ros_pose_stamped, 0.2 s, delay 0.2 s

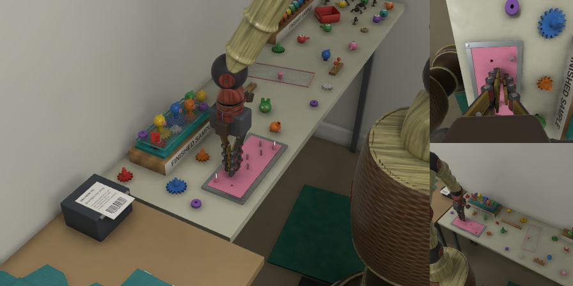R 515 88 42, -1 -1 -100, 97 -25 -1, 5. Base. Camera 247 1080 931, 23 -75 -62, -96 -28 -2
pose: {position: {x: 0.5151, y: 0.0875, z: 0.0425}, orientation: {x: 0.791, y: 0.612, z: -0.006, w: 0.001}}
gripper: {position: 0.0046}
base: {forward: 0.0000, left: 0.0000, turn_left: 0.000}

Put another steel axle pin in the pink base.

pose: {position: {x: 0.5149, y: 0.0876, z: 0.0361}, orientation: {x: 0.791, y: 0.612, z: -0.006, w: 0.001}}
gripper: {position: 0.0000}
